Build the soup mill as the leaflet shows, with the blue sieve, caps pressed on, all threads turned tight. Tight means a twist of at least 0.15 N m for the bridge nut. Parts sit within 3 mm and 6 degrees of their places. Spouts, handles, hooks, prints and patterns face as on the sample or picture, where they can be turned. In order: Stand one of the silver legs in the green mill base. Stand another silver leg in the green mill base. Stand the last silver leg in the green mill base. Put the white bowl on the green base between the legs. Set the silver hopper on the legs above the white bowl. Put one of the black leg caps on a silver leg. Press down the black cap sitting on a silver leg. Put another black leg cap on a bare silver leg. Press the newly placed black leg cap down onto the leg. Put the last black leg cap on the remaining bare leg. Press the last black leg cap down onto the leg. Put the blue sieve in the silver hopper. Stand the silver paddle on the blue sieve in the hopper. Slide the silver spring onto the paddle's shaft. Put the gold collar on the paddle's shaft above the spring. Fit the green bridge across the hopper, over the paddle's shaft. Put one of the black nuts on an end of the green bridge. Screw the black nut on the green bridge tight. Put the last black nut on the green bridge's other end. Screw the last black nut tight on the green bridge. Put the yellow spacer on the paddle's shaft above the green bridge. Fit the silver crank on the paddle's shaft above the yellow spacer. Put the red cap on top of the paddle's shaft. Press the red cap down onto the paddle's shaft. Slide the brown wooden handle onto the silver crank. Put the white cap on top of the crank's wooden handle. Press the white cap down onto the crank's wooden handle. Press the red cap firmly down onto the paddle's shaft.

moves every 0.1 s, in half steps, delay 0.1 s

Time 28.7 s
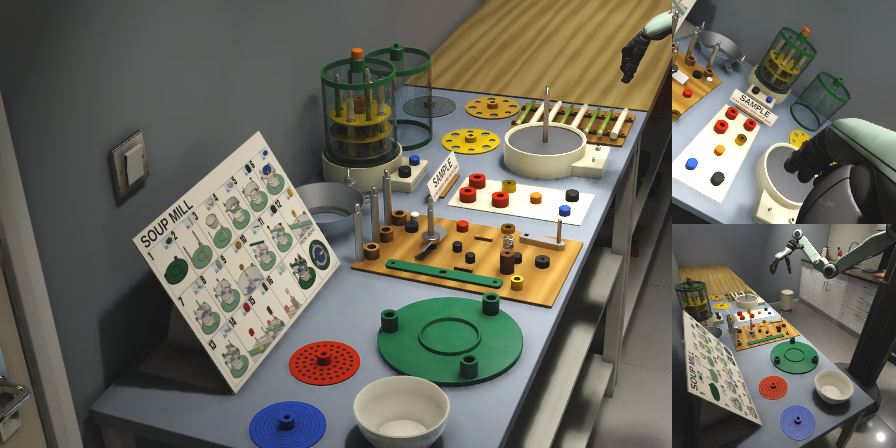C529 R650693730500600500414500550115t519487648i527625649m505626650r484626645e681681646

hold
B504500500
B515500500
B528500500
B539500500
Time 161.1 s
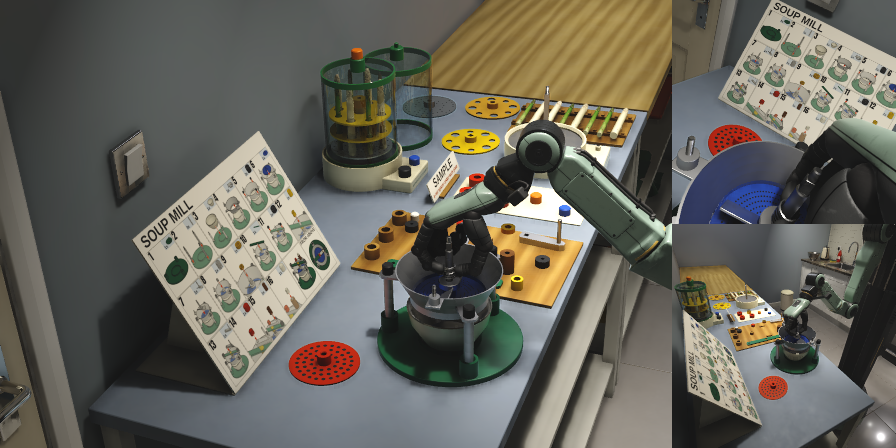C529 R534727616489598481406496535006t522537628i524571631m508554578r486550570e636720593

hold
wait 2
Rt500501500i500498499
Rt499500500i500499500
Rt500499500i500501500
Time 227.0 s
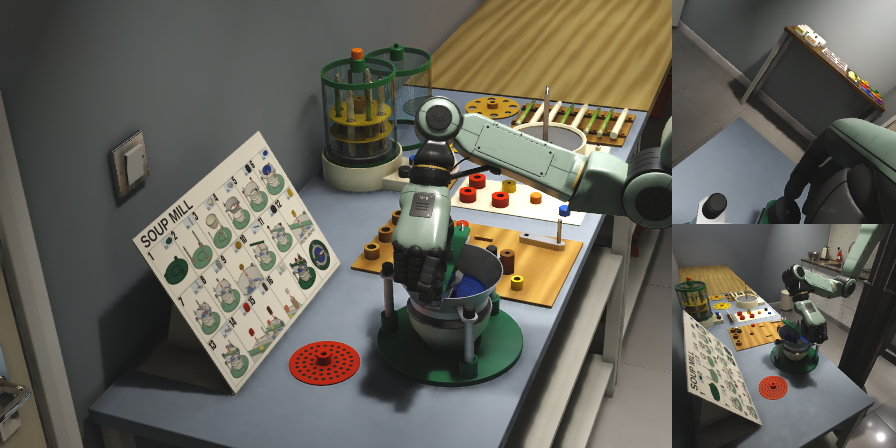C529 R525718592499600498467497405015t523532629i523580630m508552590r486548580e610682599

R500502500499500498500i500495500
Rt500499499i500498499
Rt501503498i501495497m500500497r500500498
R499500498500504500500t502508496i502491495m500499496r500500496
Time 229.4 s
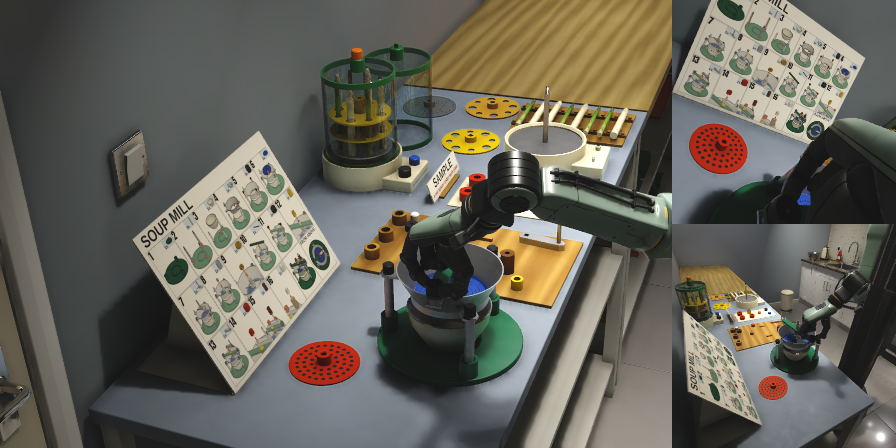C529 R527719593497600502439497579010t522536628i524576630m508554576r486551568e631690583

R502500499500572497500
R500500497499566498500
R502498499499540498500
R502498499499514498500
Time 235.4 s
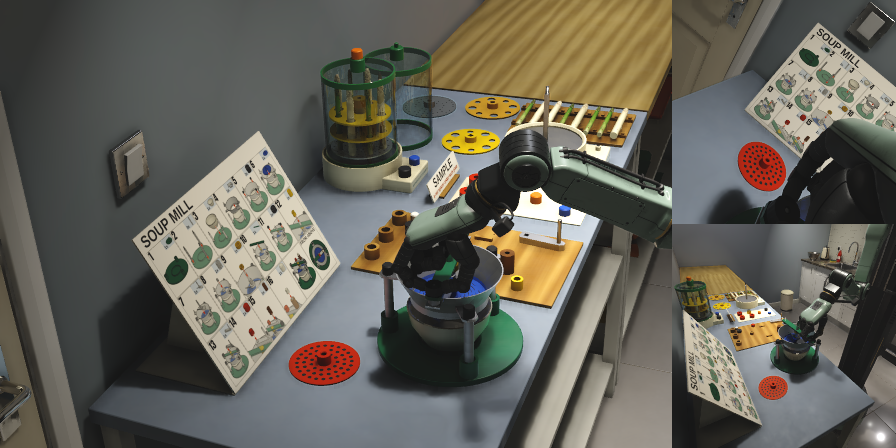C529 R526719593497600500407497536009t522536628i524575630m508554576r486551568e639691587

R502500499500560500500
R502500499500564500500
R502500499502566499500
R502500496502568499500
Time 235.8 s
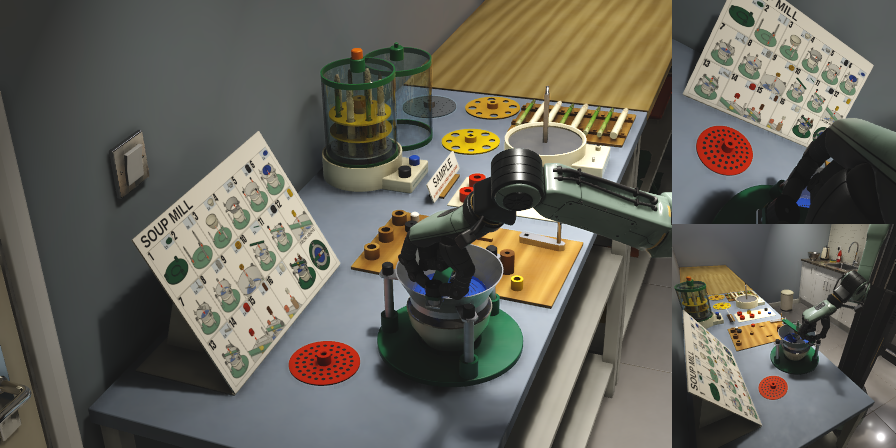C529 R527719593497600502434497575009t522536628i524575630m508554576r486552568e634690584

R502500496500572497500
R500500497500572497500
R500500497500566497500
R500498497500542497500
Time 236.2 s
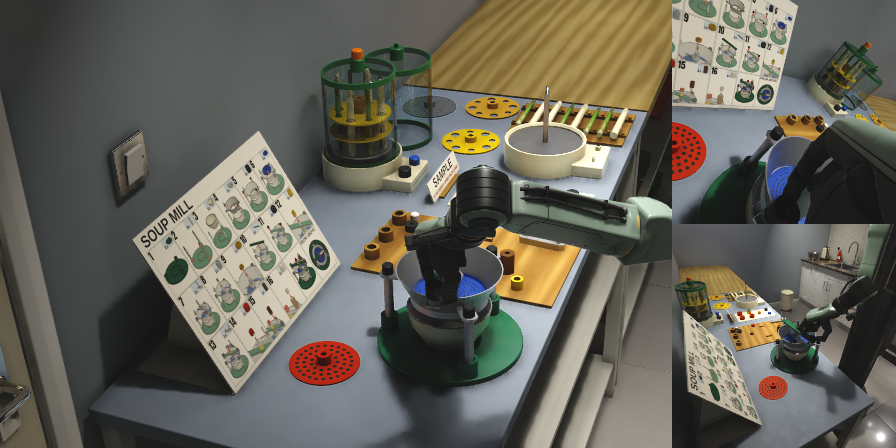C529 R527719592498600503482496598009t522536628i524575630m508554576r486552568e621687580

hold
hold
hold
hold
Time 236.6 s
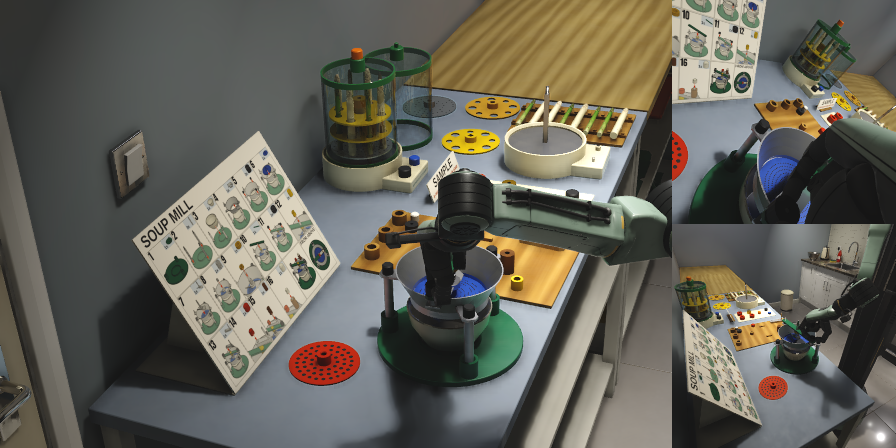C529 R527719592500600504494496600009t522536628i524575630m508554576r486552568e615685578

hold
R500498500
hold
hold
Rt501505498i500494498
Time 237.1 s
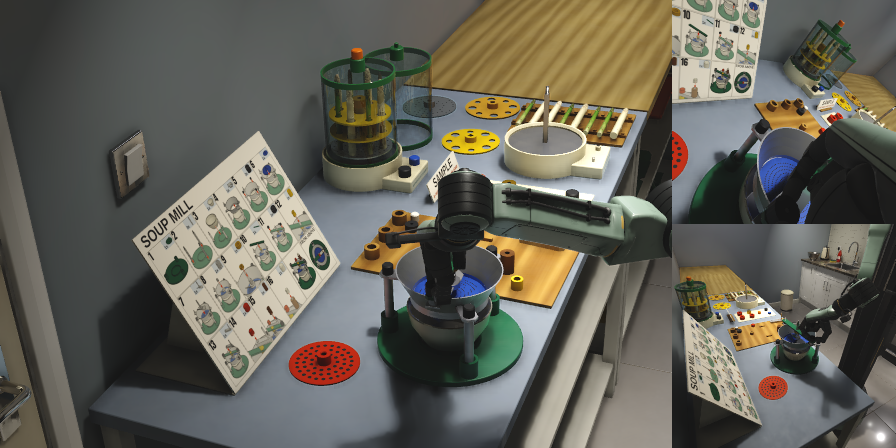C529 R527719592500600504494496600009t522536628i524575631m508554576r486552568e615685578

Rt500500499i500499500
Rt500499500i500501500
R500498500498494501500t500499500
R500498500498470501500t500499500i500501499
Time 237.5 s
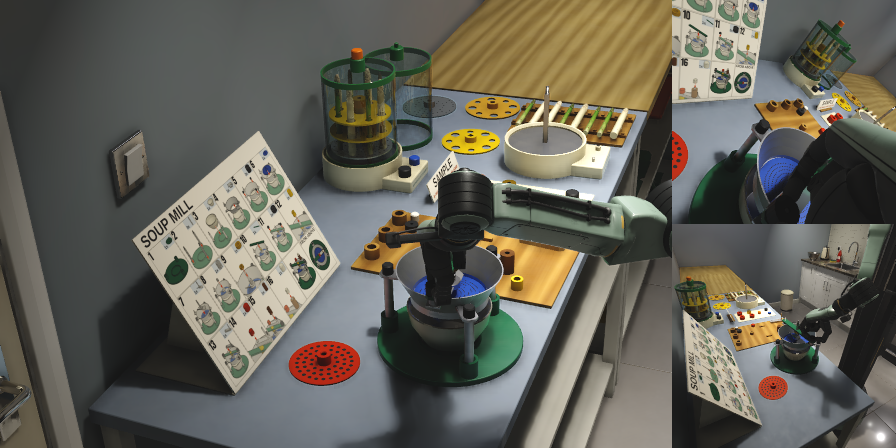C529 R527718592500600503493497600011t522535628i524577631m508554576r486552568e615685578

R500498503500442500500t500499499
R500498503500430500500t500496500i500502499
R500498503500428500500i500502500
R500500503500430503500t500498500i500502500
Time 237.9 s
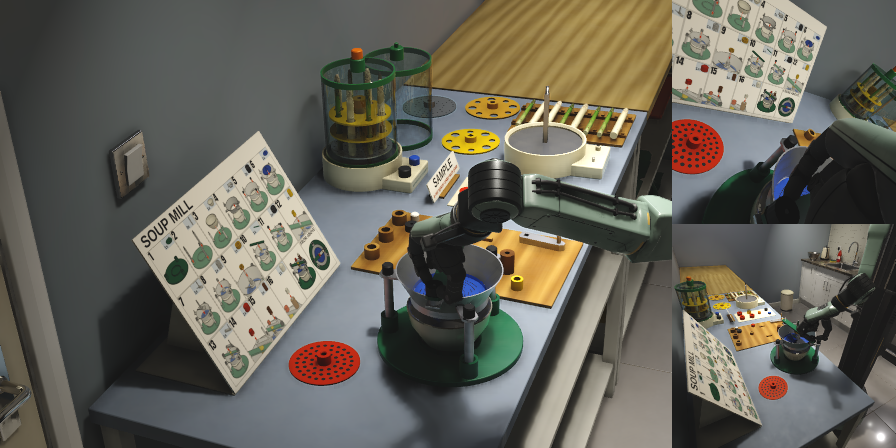C529 R527718593499600503452497587015t522532628i524579630m508554576r486552568e625688581

R498502501500432503500t500501500m500499503r500499503
R498500501498436501500m500499508r500498506
R498500501498440501500m500498509r500499506
R498500501498442501500m500499508r500499506
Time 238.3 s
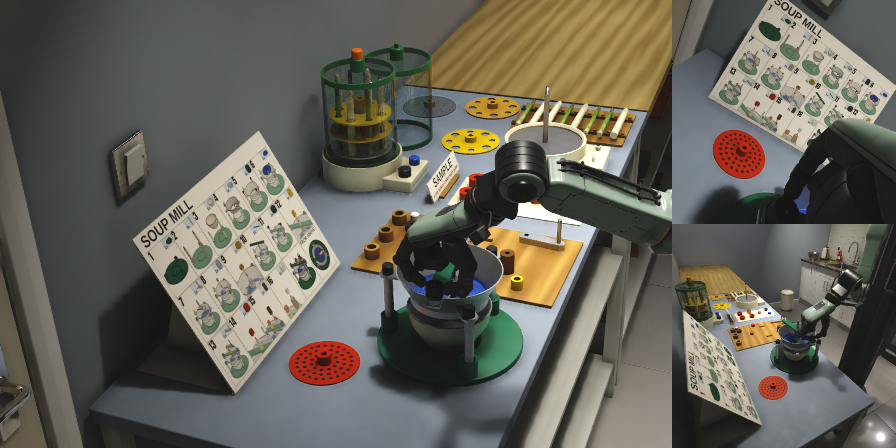C529 R527718593498600501415497553015t522532628i524580630m508553581r486551572e636691585

R498500501498442501500m500500506r500499506
R498500501498444501500i499500500m500501504r500498505
R497500500500446500500
R497500500500446500500m500500501
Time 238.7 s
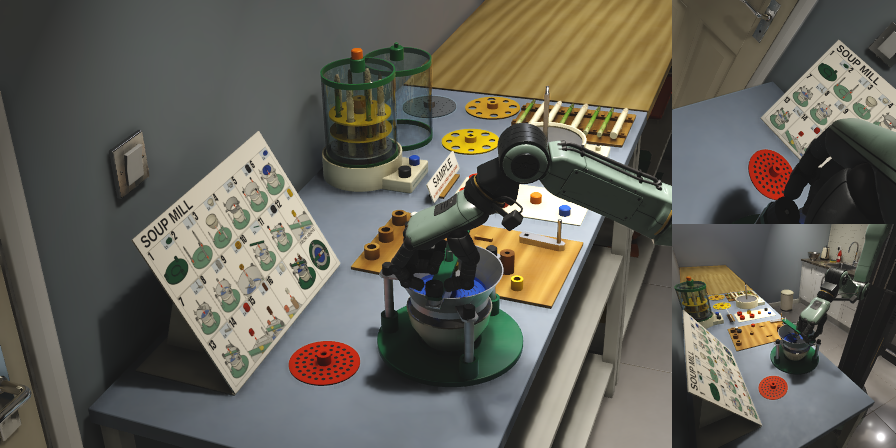C529 R526718593497600500401497511015t522532628i523580630m508552588r486549579e639691587

R497502500498446501500m500500501
R497500500498444501500
R497500500500440500500
R497500500500436500500r500500501
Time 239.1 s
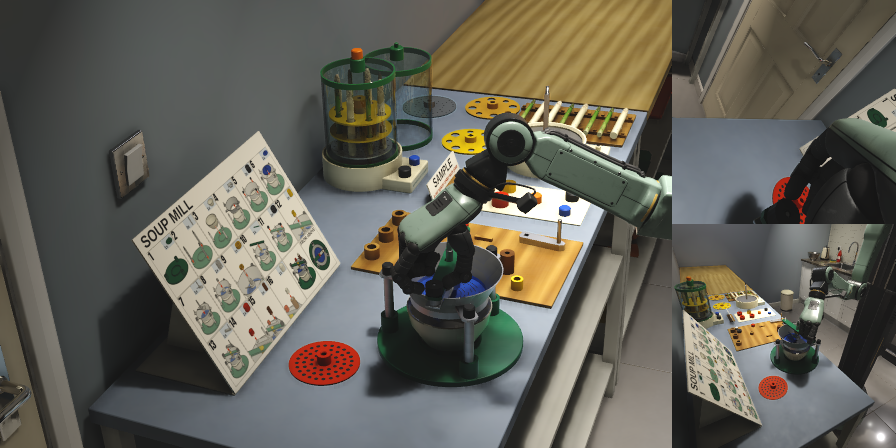C529 R526718592497600499405497468015t522532628i523580630m508552589r486549579e635690590

R497500500499434498500
R497500500499432498500
R499500498499428498500
R499500498499428498500
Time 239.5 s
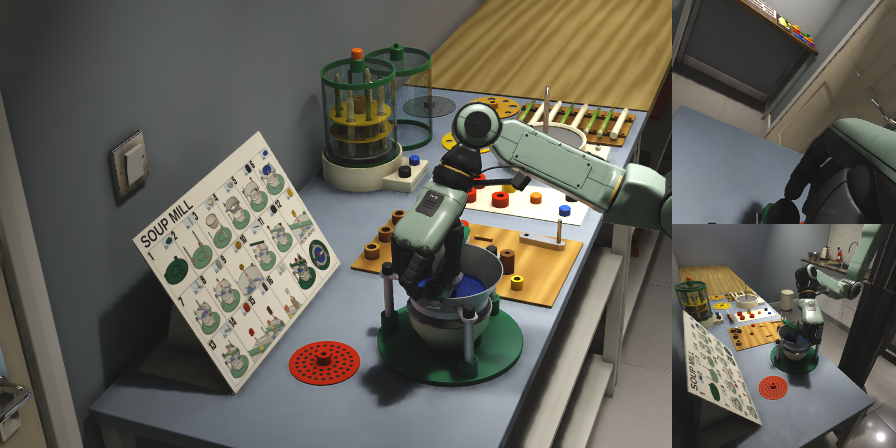C529 R525718592498600497434497425015t522532628i523580630m508552589r486549580e623687595

R499500498500434500500
R499498498502460499500
R499498498500486497500
R502500499
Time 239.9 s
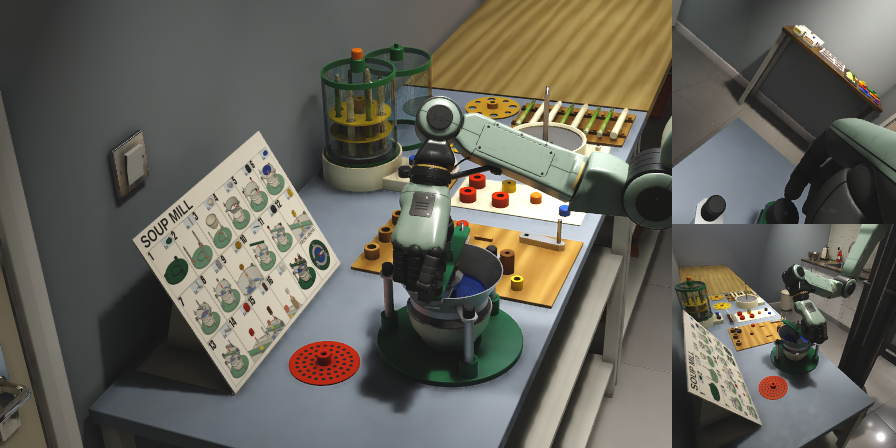C529 R525718592499600497468497405015t522532628i523580630m508552589r486549580e611682599

hold
hold
Rt501500501
hold
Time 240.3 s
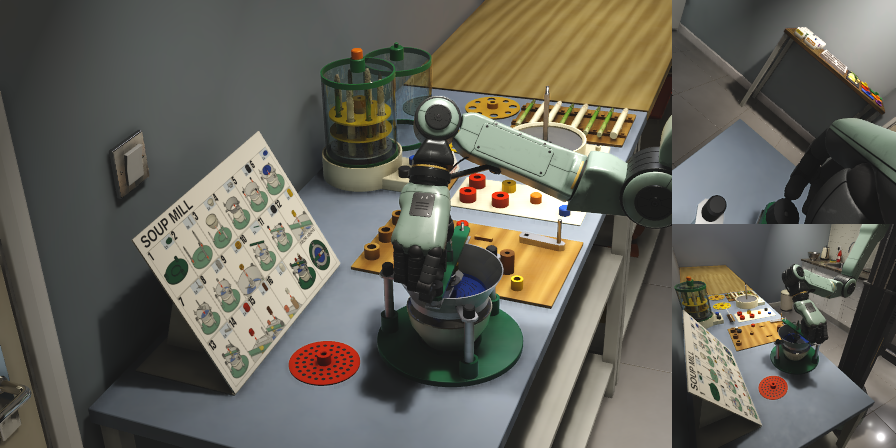C529 R525718592499600497468497405015t522532628i523580630m508552589r486549580e610682599

R500502500
hold
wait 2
R500502500t499504499i500497500
Rt500505499i501495500
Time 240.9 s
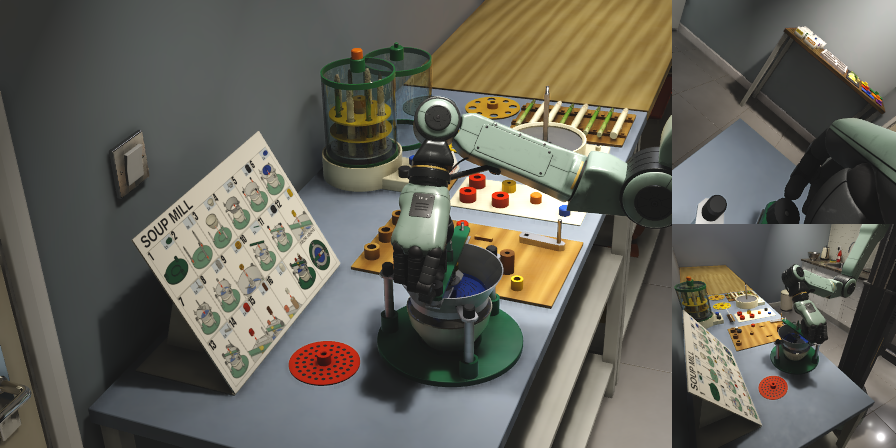C529 R525718592499600497468497405015t523532629i523580630m508552589r486549580e610682599

R500502500t500500499
Ri501495500
Rt500501499i500498499r500500499
R500500500500506500500t500507498i500496498m500500497r500500497
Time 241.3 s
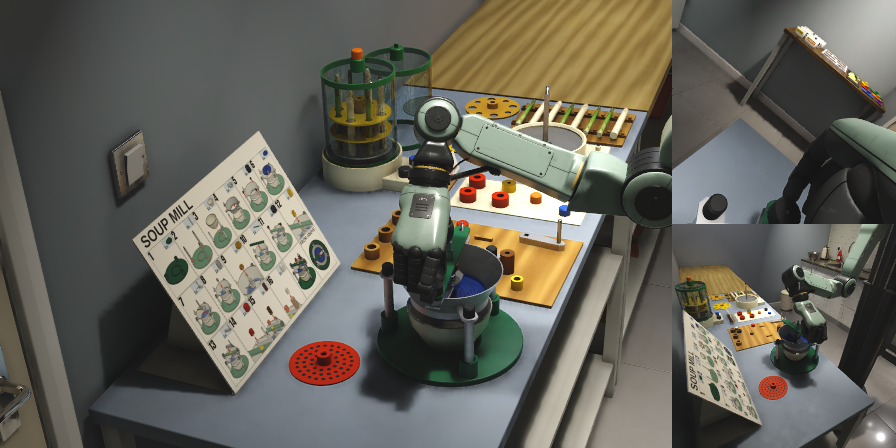C529 R525719592499600497468497405012t523533629i524576631m508552589r486549580e610682599

R500500503500532500500t501512496i501493496m500499496r500500496
R500500503500558500500i502491496
R503498500501568502500t501511496i502490496m500500496r500500497
R503498500501572502500m500500496r500500497
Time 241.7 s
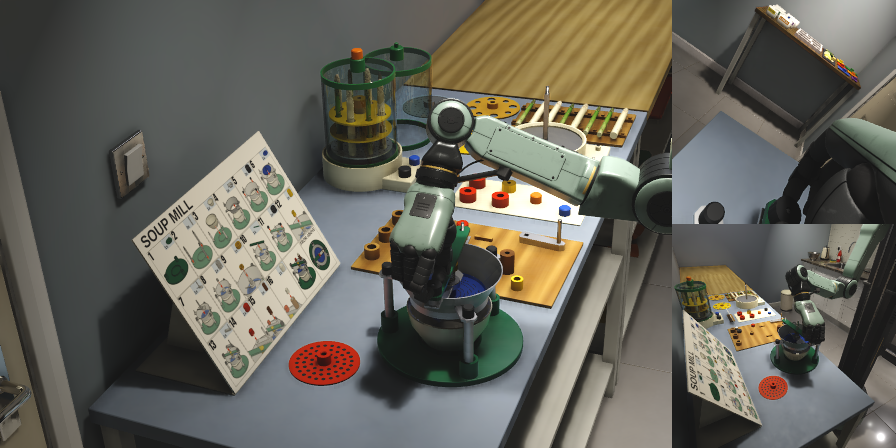C529 R525719592499600497446497416009t522535628i524575630m508552586r486549576e617685598

R501500502501570502500m500500496r500500497
R501500502500568500500m500500496r500501497
R503500500500566500500m500500496r500501497
R503500500501562502500
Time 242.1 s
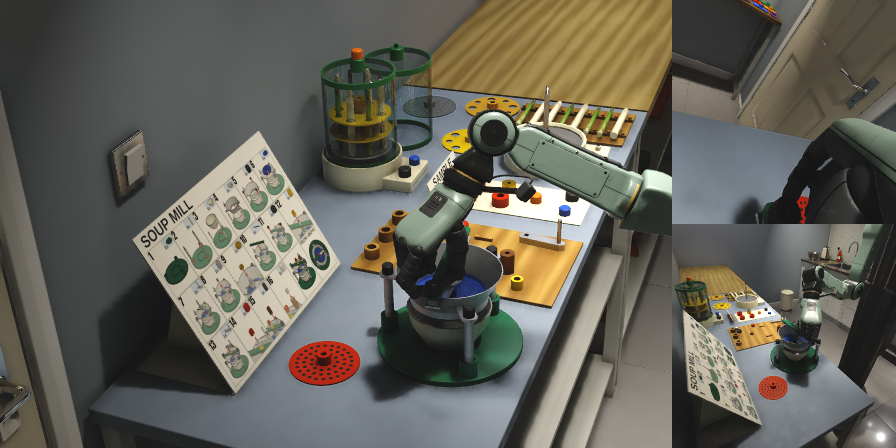C529 R525719593498600498411497455009t522536628i524575630m508552581r486549573e630689592

R503500500501558502500m500501497r500501497
R503500500501556502500
R503500500502554499500
R502500499502554499500t502510496m500501498r500501498
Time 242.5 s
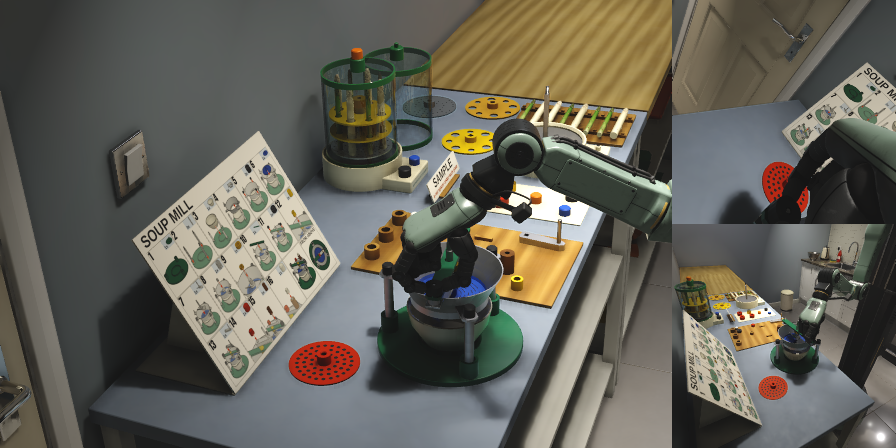C529 R526719593497600499400497500009t522536628i524576630m508553577r486550569e639691588

R502500499500554500500
R503500500500556500500
R503500500500558500500
R502500499500560500500
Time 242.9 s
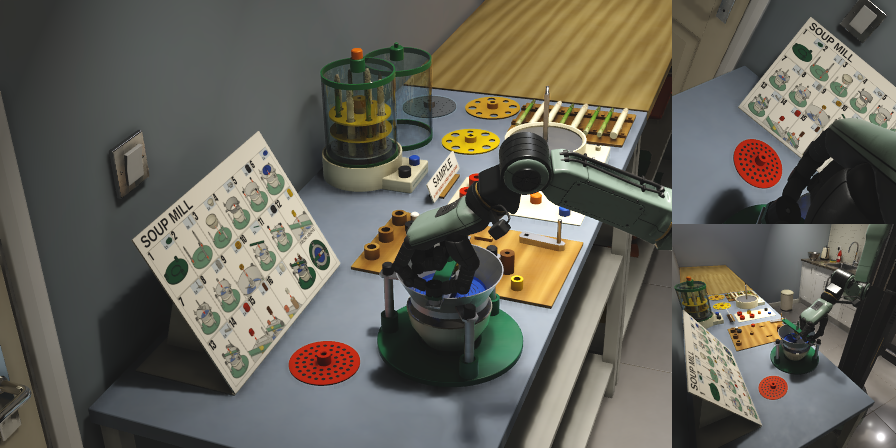C529 R526719593497600501409497541010t522536628i524575630m508554575r486551568e639691586

R502500499502562499500
R502500499502566499500
R500500497499568498500
R500500497499570498500
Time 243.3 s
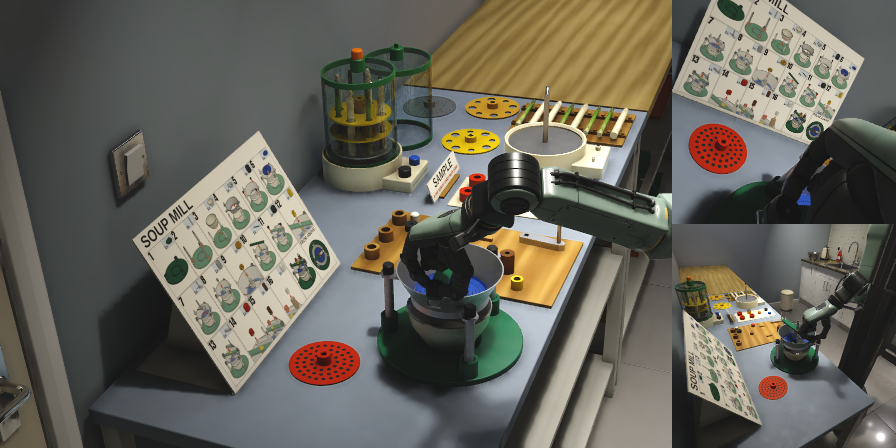C529 R527719593497600503439496579010t522536628i524575630m508554575r486551567e631690583

R502500499500572500500
R500500497502566499500
R500498497500540497500
R500498500499514498500
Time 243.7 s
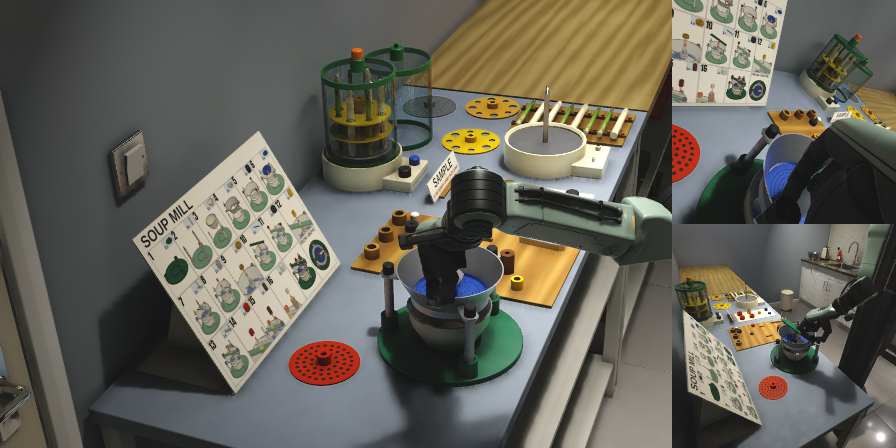C529 R527719592499600504488496599010t522536628i524575630m508554575r486551567e617686579

hold
hold
hold
R500500500
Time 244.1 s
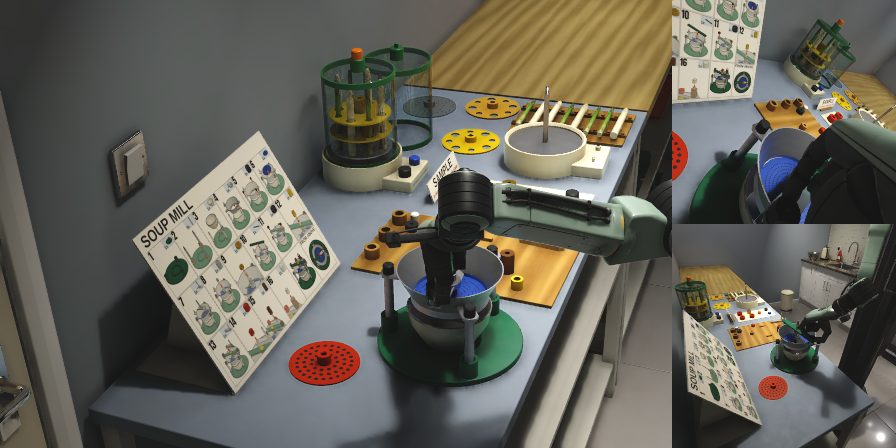C529 R527719592499600503494497600010t522536628i524575630m508554575r486551567e615685578

Rt501505498i501494498
Rt500500501i500499500
Rt500499500i500501500
hold
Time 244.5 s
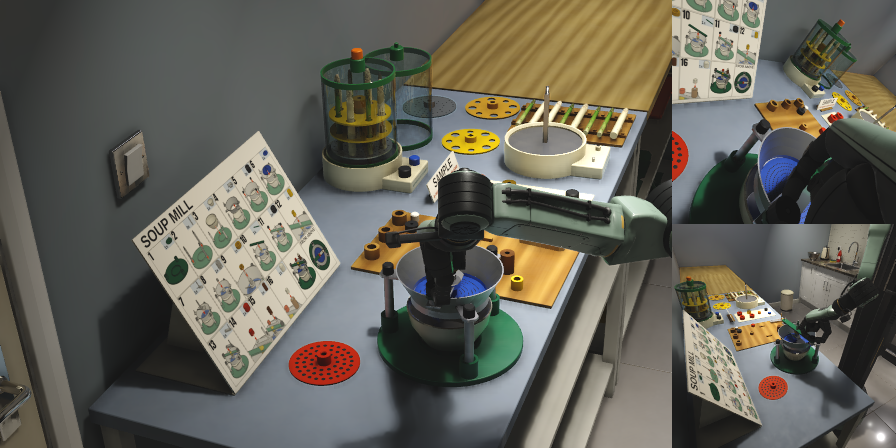C529 R527719592499600503494497600011t522535629i524576631m508554575r486551567e615685578

R500500500500482500500t500499499i500501499
R498500501500454500500t500499500i500501500
R500498503500436500500t500496500i500503500
R502498503500428500500
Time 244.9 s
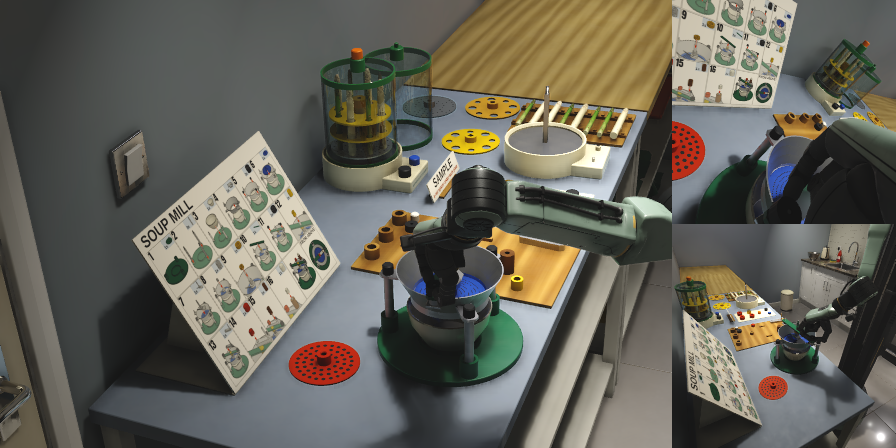C529 R527719592499600503471497596013t522533629i524578631m508554575r486551567e619686580

R501500504498428501500
R497500502498430501500t500501500i499501500m500499506r500498505
R496500501500434503500m500499507r500497508
R497500500500438503500m500501509r500498509
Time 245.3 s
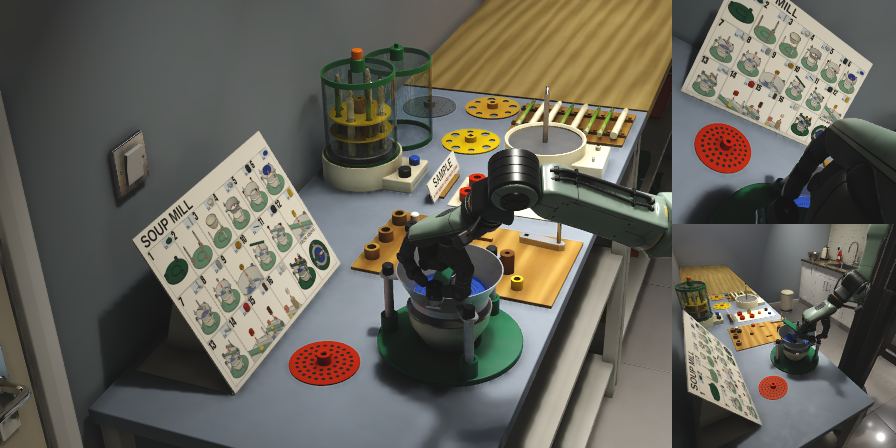C529 R527718593498600502426497567016t522531629i523580631m508553578r486550570e633690584

R498500501498440501500m500500507r500499507
R498500501498442501500m500500506
R498498501498444501500m500499505r500500503
R498500501498446501500
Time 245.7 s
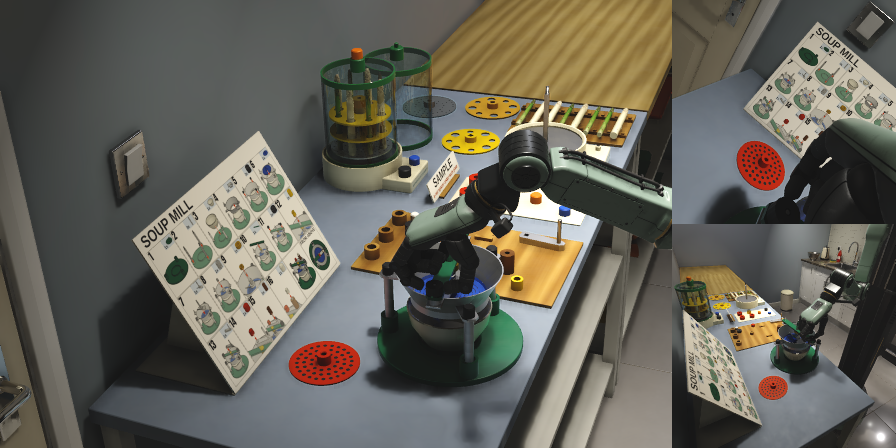C529 R526718593497600501404497527015t522532629i523580631m508553587r486548578e639691587

R497500500498446501500
R497500500500446500500
R498500501500444500500
R497500500500442500500
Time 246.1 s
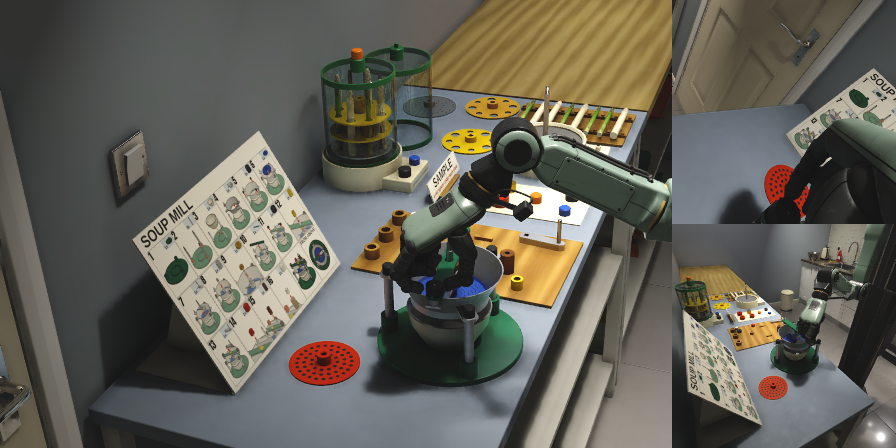C529 R526718593497600500401497484015t522532629i523580631m508553590r486548580e637691589

R497500500500440500500
R497500500499436498500
R497500500499432498500
R497500500499430498500
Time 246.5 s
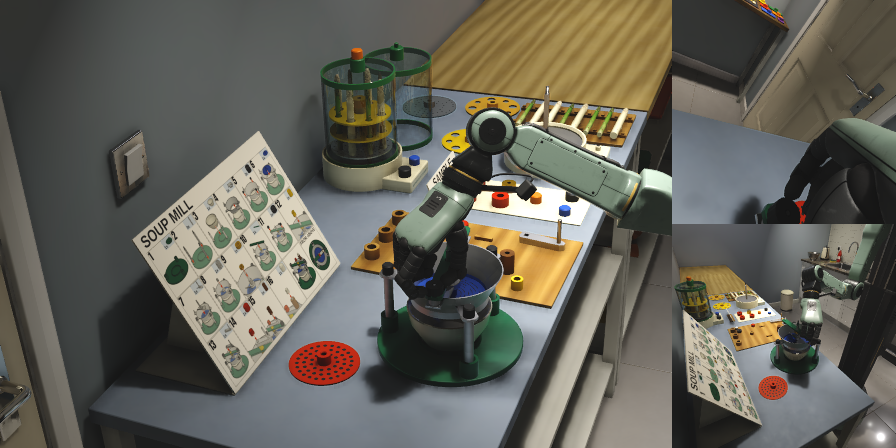C529 R525718592497600498420497440015t522532629i523581631m508553590r486548580e628689593

R499500498499428498500
R499500498499428498500
R499498498500444500500
R499498498500474500500
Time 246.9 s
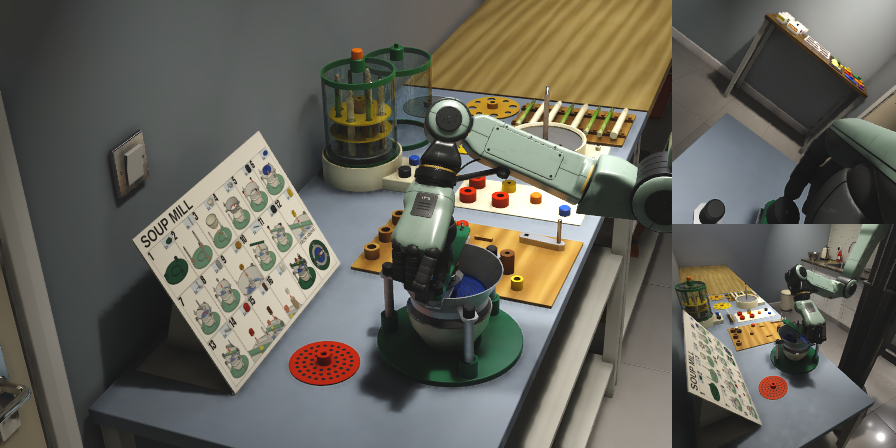C529 R525718592498600497462496408015t522532629i523581631m508553590r486548580e614684599

hold
hold
hold
hold
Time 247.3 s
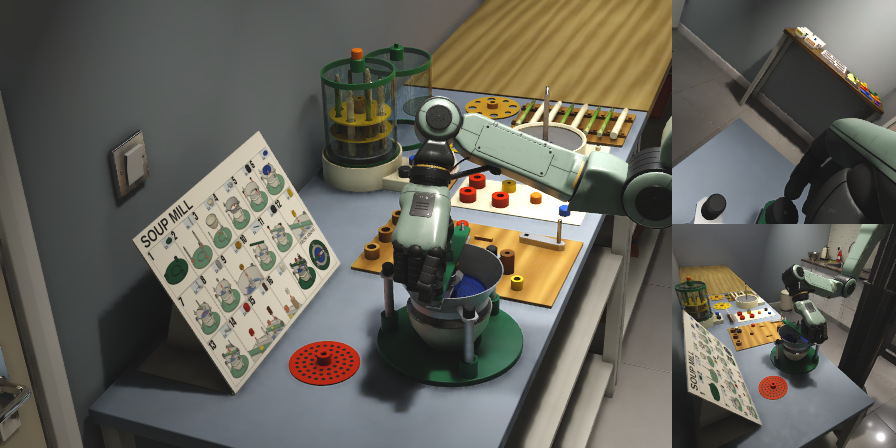C529 R525718592498600497468496405015t522532629i523581631m508553590r486548580e610682599

R500504500500500497500t500502500i500498500
R502504499t500505500i501495500
R502502499
Rt500499500i501495500
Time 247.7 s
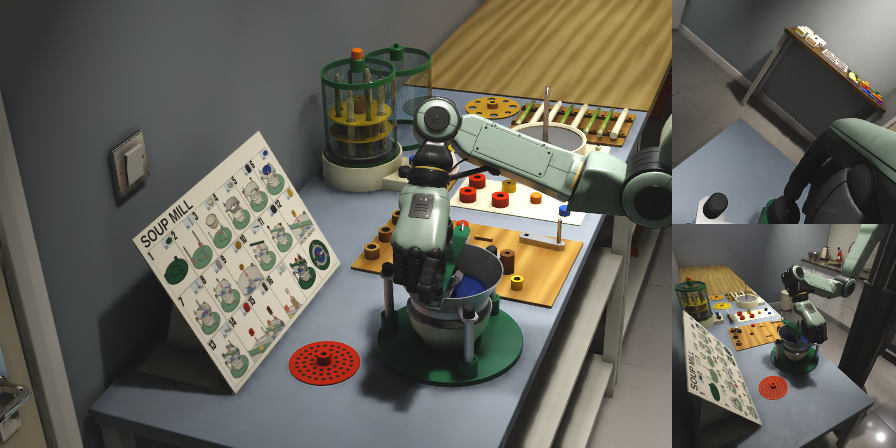C529 R525719592500600497468497405012t522534629i523578631m508553590r486548580e610682599

Rt500500499i500498499
R500502500500506500500t501504498i501494497m500500497r500500497
R498502501500532500500t501510496i501492495m500499496r500500496
R500500503500558500500t501511496i501491496
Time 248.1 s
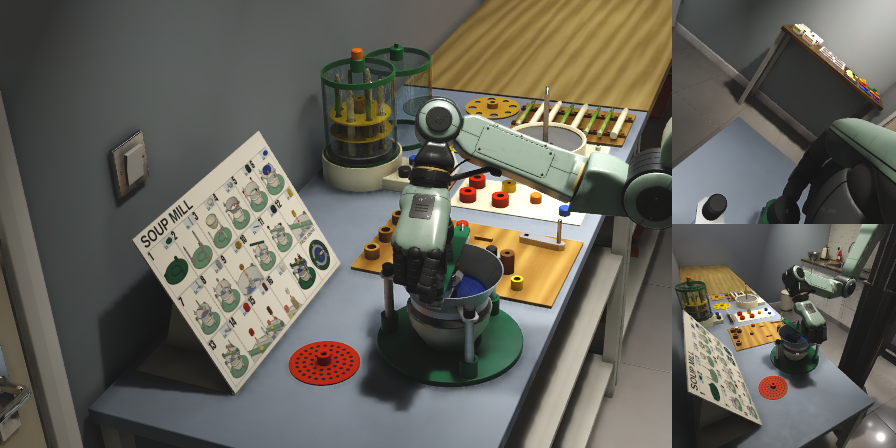C529 R525719592500600497463497407011t522534628i524575630m508553588r486549578e611682599

R504498502500570500500t501511496i502490496m500500496r500500497
R503498500501572502500m500500496r500500497
R503500500501570502500i502490496m500500496r500500497
R501500502501568502500m500500496r500501497
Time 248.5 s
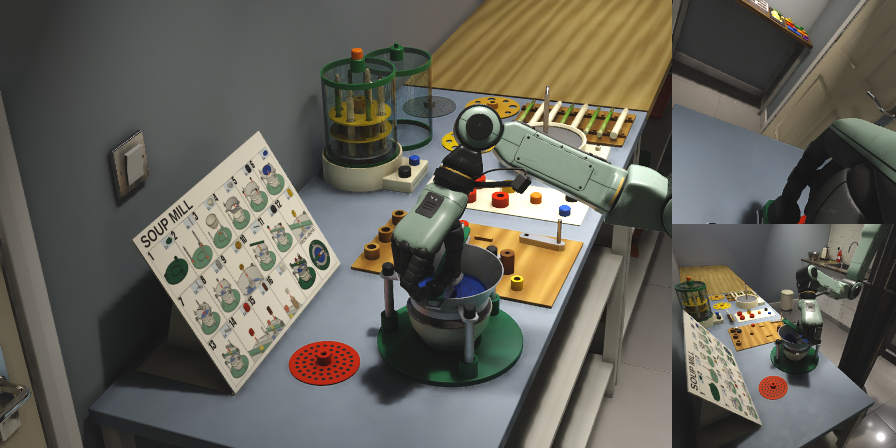C529 R525719593498600498421497439009t522536628i524575630m508552583r486549574e624688595

R501500502501566502500m500500496r500501497
R503500500500562500500
R503500500500558500500m500501497r500501497
R502500499501556502500
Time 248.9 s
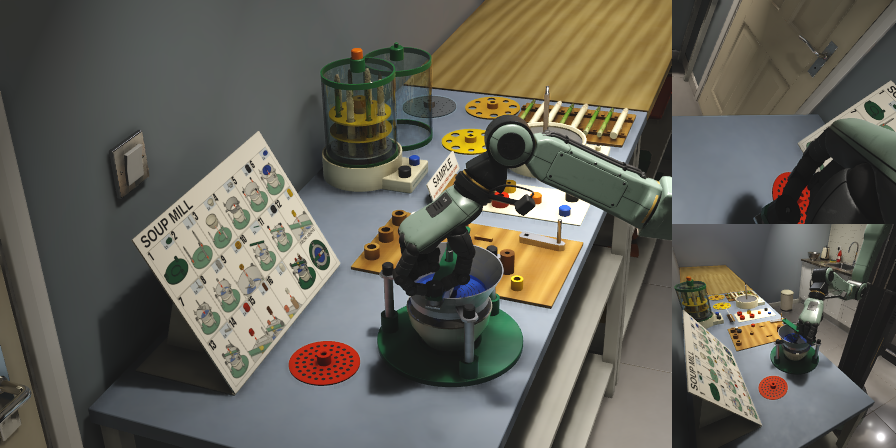C529 R526719593498600498401497483009t522536628i524575630m508552579r486550571e635690590

R502500499503556500500
R502500499502554499500m500501498r500501498
R502500499500554500500
R502500499500556500500
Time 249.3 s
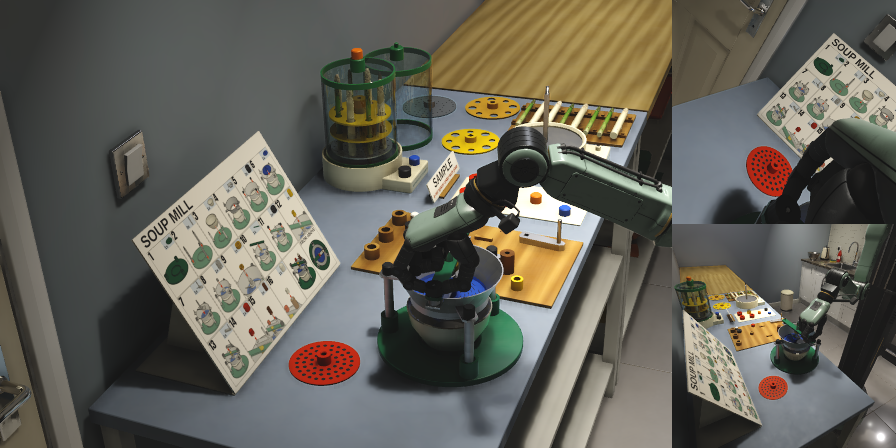C529 R526719593497600500403497526009t522536628i524575630m508554576r486551568e639691587

R503500498502558499500
R502500499502560499500
R502500499502562499500
R502500499502566499500
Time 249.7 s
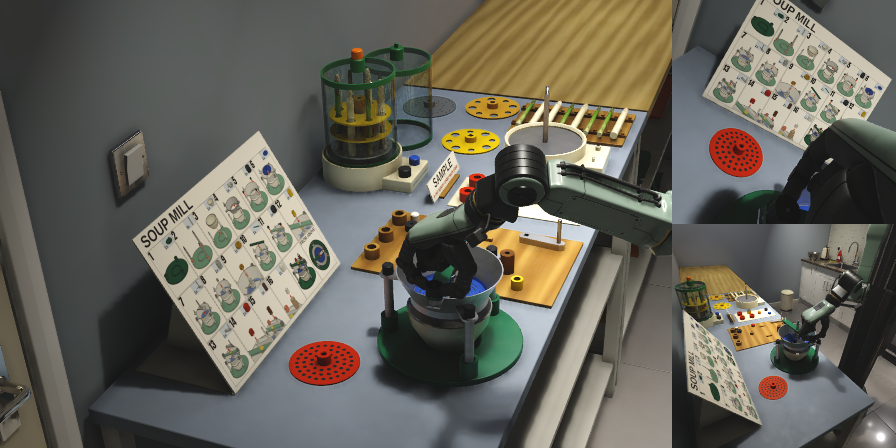C529 R527719593497600501425497566010t522536628i524575630m508554575r486551567e636691585

R502500499500570500500
R502500496499572498500
R502500496500572497500
R500500497500566497500
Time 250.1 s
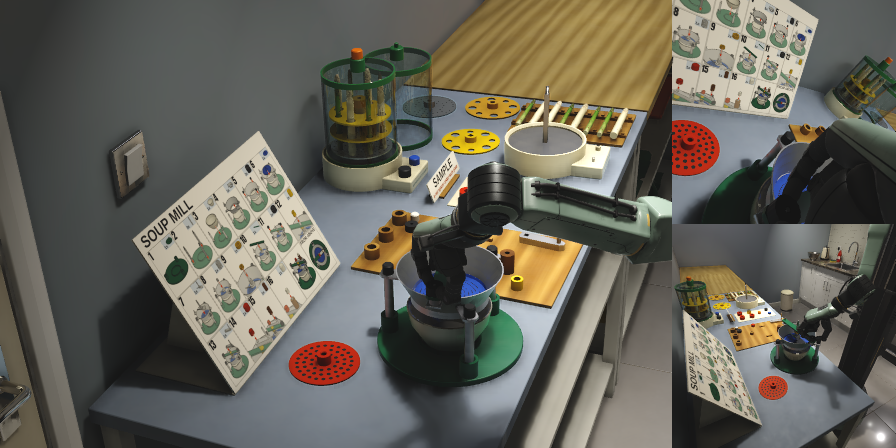C529 R527719592498600502470497595010t522536628i524575630m508554575r486551567e625688581

R500498500499540498500
R500498500
hold
hold
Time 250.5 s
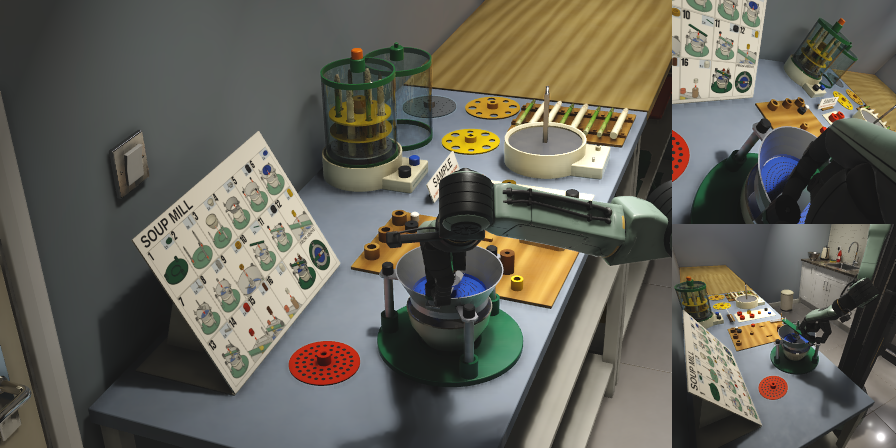C529 R527719592499600503494497600010t522536628i524575630m508554575r486551567e615685578

R500500500500500500500
hold
Rt502505498i501494498
Rt500501500i500499500
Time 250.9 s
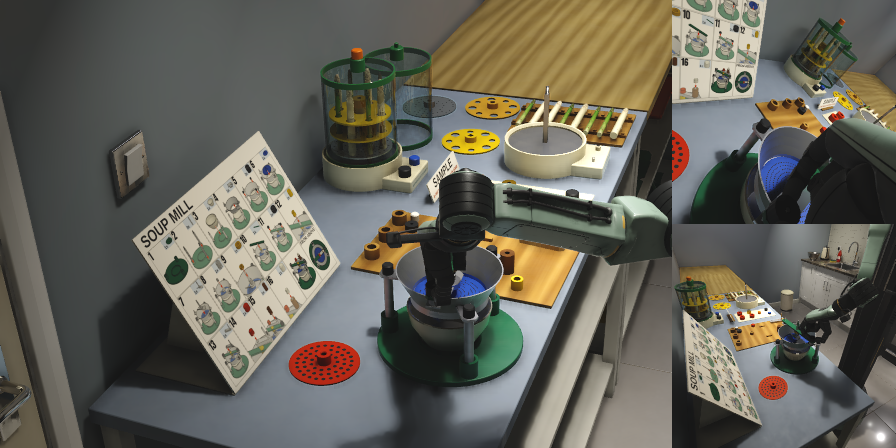C529 R527719592499600503494497600010t522536628i524575630m508554575r486551567e615685578

Rt500499500i500501500
hold
R500500500500486500500t500499499i500501499
R498500501500456500500t500499500
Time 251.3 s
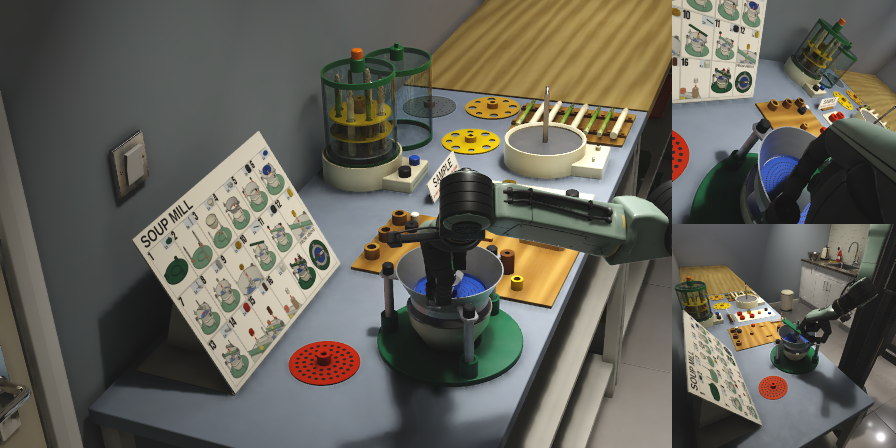C529 R527719592499600503492497600012t522535629i524577631m508554575r486551567e615685578

R500498503500436500500t500495501i500503500
R501498504500428500500t500495501i500503500
R501498504500428500500t500496500m500500501r500500501
R498500501498430501500t500500499i499502500m500499506r500498506
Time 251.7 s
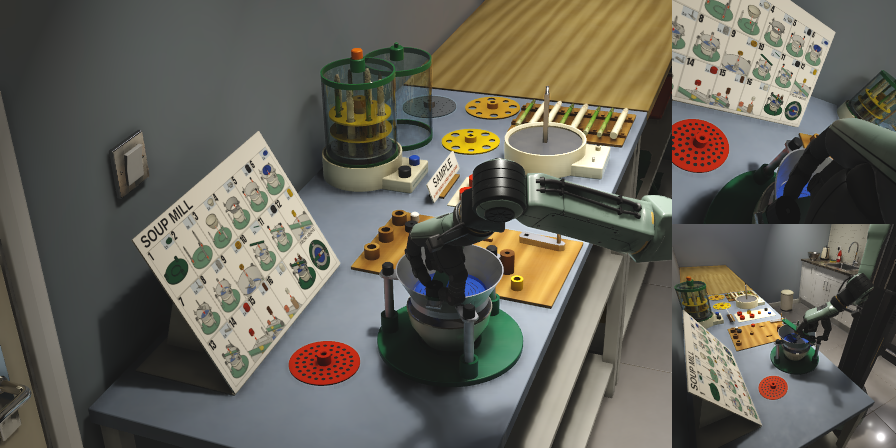C529 R527719593499600502446497584018t522530629i524580630m508554575r486551567e627689582

R497500502498434501500i499501500m500498509r500499506
R497500502500436503500t500502500m500498509r500499506
R498500501500438503500m500500507r500499506
R500500500498442501500m500501505r500499506
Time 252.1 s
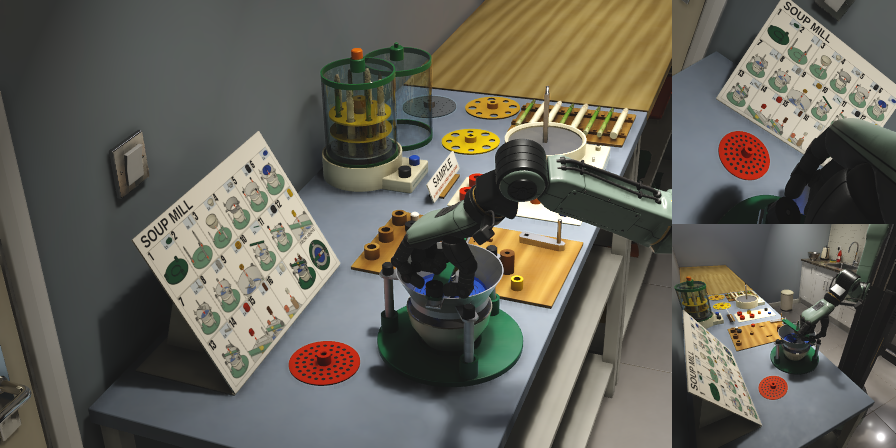C529 R526719593498600501412498548017t522531628i523582630m508552585r486550574e637691586

R498498501498444501500
R498500501500446500500m500500502
R497502500500446500500
R497502500498446501500
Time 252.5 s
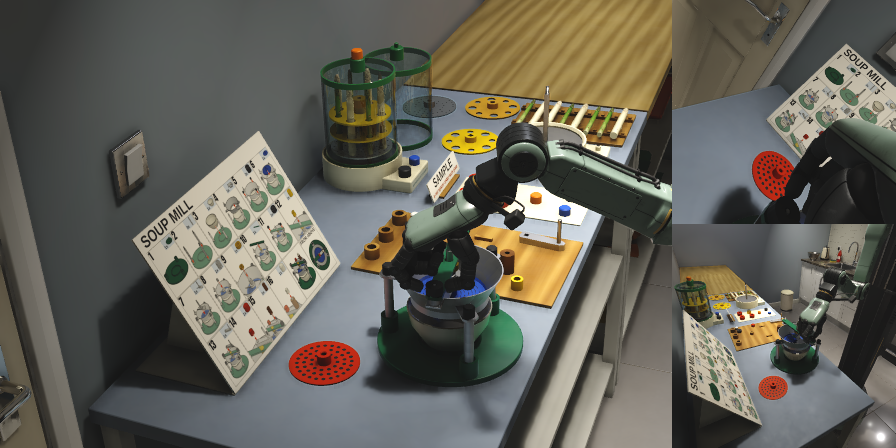C529 R526718593498600500400498506017t522531629i523582630m508552589r486549579e639691588

R498500501498444501500
R497498500500440500500
R497500500500438500500
R497500500499436498500
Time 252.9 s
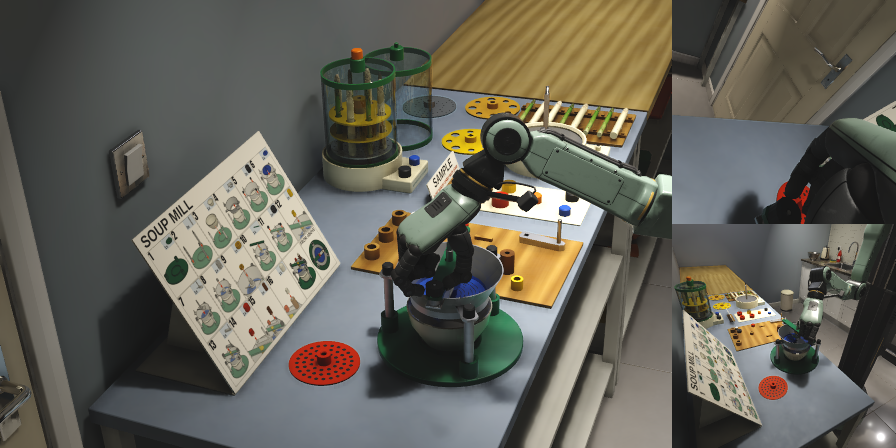C529 R526719592497600499408497462016t522531629i523582630m508552589r486549579e634690590

R497500500499432498500
R497500500499428498500
R499500498499428498500
R499500498500428500500
